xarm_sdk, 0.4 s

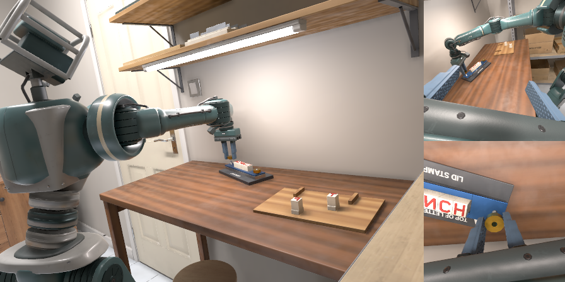R 588 -382 968, 1 -1 -100, 37 93 0, 29. L 445 104 1212, -23 -95 -20, -85 29 -43, 110. Base. Camera -672 -671 1266, 95 27 -17, 25 -96 -15
right.set_servo_cartesian([587.7, -381.8, 968.3, -179.8, 0.5, 158.2])
right.set_gripper_position(223)
left.set_servo_cartesian([444.7, 103.9, 1212.5, -114.5, -61.7, -171.5])
left.set_gripper_position(850)
base.move(0.0, 0.0, 0.0)

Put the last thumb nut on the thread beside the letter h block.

right.set_servo_cartesian([585.2, -380.7, 959.3, -179.8, 0.5, 158.2])
right.set_gripper_position(154)
base.move(-0.2, -0.1, 0.0)
